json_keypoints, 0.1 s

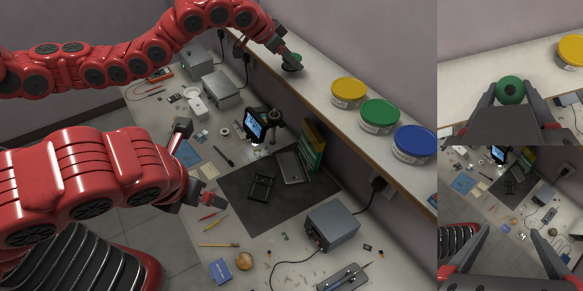R 647 68 489, 8 42 -91, 99 -17 1, 80. L 742 553 466, 53 37 -76, 57 -82 0, 51. Camera 808 -188 975, -26 59 -76, 95 31 -8
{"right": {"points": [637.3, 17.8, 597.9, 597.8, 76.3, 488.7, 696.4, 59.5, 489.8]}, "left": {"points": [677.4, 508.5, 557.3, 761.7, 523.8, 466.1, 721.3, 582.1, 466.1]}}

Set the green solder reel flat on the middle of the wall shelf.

{"right": {"points": [637.5, 17.2, 597.8, 597.9, 75.8, 488.7, 696.5, 59.1, 489.8]}, "left": {"points": [685.6, 547.8, 552.7, 767.2, 569.6, 462.1, 731.1, 618.9, 462.1]}}
